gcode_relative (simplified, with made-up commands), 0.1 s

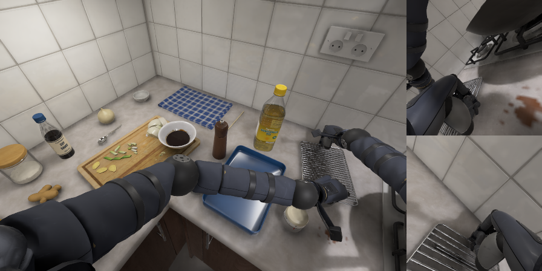R 796 -272 12, 21 0 -98, 98 1 21, 0, tips 21 44 80, 17 47 124, 6 44 74, -10 40 66, -22 39 60. L 527 -269 13, 28 -24 -93, -54 76 -36, 0, tips 21 -45 80, 17 -48 125, 6 -43 74, -10 -40 67, -23 -39 60. Base. Head 18 45. Camera 127 26 601, 67 22 -71, 32 -95 0

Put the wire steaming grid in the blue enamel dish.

T1 G91 G1 X-1.1 Y0.0 Z-0.4
T2 G91 G1 X0.8 Y-0.1 Z-0.3
